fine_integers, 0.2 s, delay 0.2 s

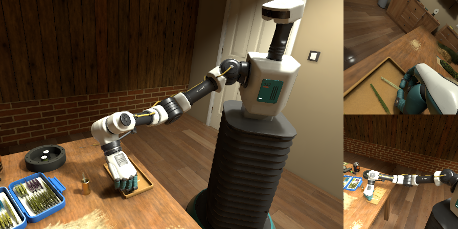R 512 -505 -2, 0 0 -100, 57 82 0, 0, tips 18 38 105, 19 55 106, 7 44 66, -9 40 59, -21 40 53. Camera 1088 -303 540, -92 -11 -38, -16 98 9
51178,-50517,-152,9365,29963,-39,0,1802,3776,10549,1924,5496,10612,662,4382,6645,-939,3973,5860,-2094,3953,5316

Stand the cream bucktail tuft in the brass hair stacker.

50980,-50586,399,9366,30016,-79,0,1995,5473,9514,2212,3918,9671,663,4486,6276,-1037,4151,5662,-2093,4066,5174
